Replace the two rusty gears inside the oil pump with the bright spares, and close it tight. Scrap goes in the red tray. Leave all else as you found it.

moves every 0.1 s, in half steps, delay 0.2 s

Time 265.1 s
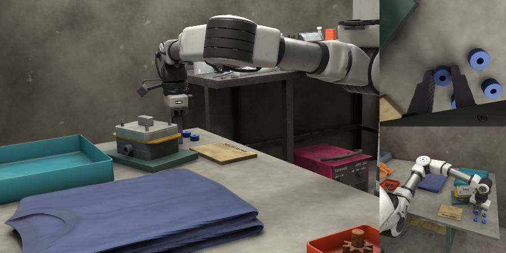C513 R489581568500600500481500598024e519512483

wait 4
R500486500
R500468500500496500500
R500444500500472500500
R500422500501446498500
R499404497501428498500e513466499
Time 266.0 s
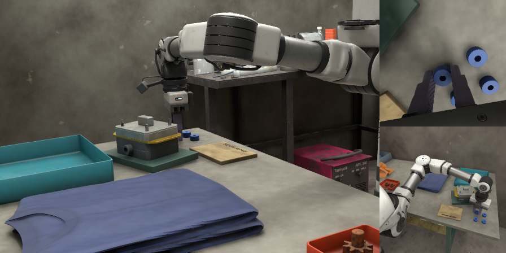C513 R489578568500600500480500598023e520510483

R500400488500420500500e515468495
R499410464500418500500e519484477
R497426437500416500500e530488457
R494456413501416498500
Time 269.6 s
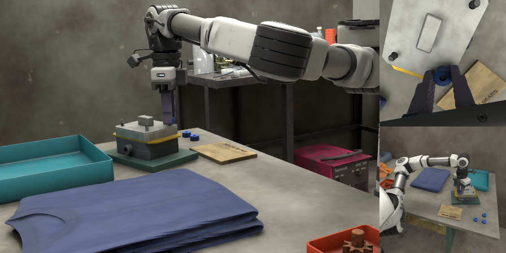C513 R487559530500600500529500596023e538515457

R501502498497610501500e503490499
R501502498497610501500
R502502497497610501500
R502502497497610501500e503494499
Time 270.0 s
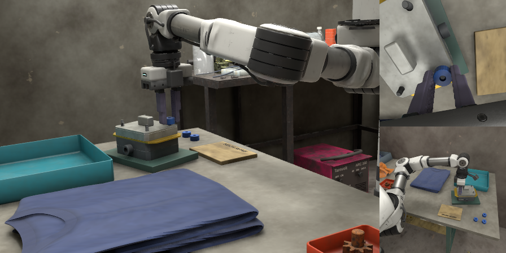C513 R487559530500600500589500545023e538515457

R502502497497610501500e506488499
R502502497497610501500
R501502498499610502500e498512499
R501502498500610500500e504492498
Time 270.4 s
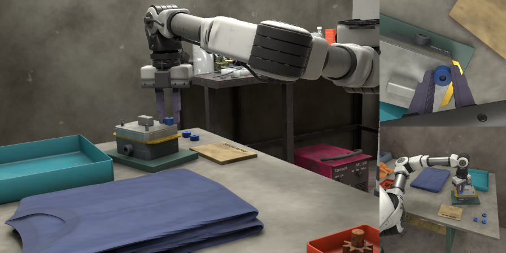C513 R487559530500600500594500467023e538515457

R502502497497610501500
R502502497499610502500
R502502497500610500500e503496499
R502502497498610499500e506486499
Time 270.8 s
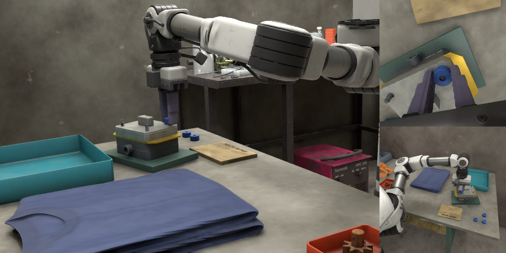C513 R487559530500600500541500409023e538515457

R502502497497610501500
R502502497497604501500
R502502497498566499500
R502502497498524499500
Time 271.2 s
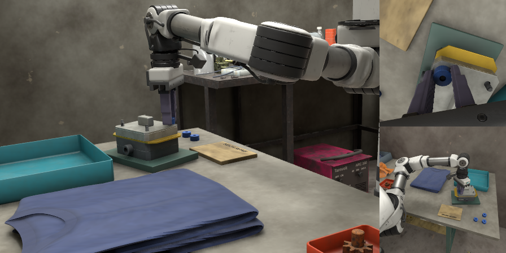C513 R487559530500600500463500407023e538516457

hold
hold
R502502497498500499511
hold
hold
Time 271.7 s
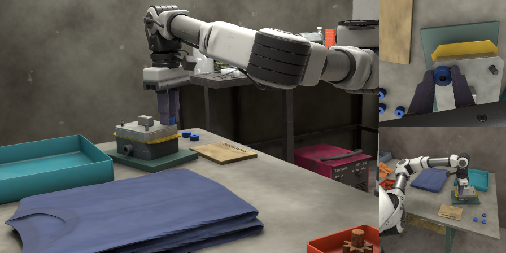C513 R487559530500600500438500422023e537518457

hold
R498500499500476500500
R500500500500432500500
R500500500500400500500
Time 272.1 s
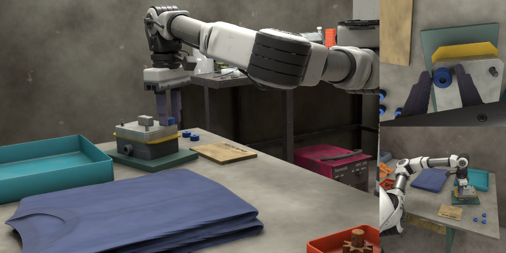C513 R487560530500600500438500422034e537518457

R500500500500390500500
R500498500502388501500
R500498500503388499500
R500500500501388498500
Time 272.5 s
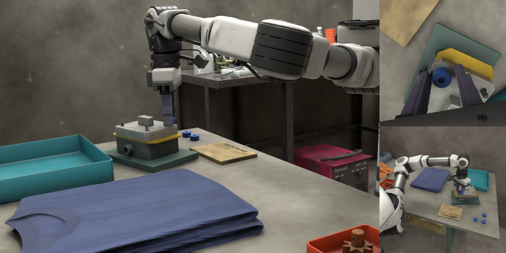C513 R487560530500600500496500400034e538514457

R500500500501388498500
R500500500500388500500
R500498500500388500500
R500500500502388501500e506484502
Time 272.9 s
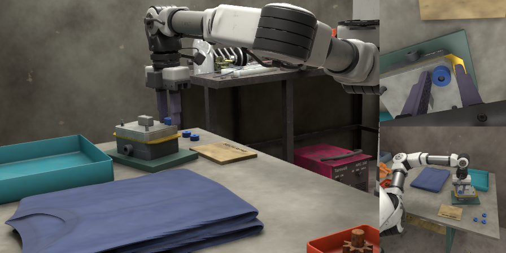C513 R487560530500600500572500430034e540507457

R500500500502388501500e503496499
R500500500501388498500
R500500500501388498500e500500500
R499498502502388501500
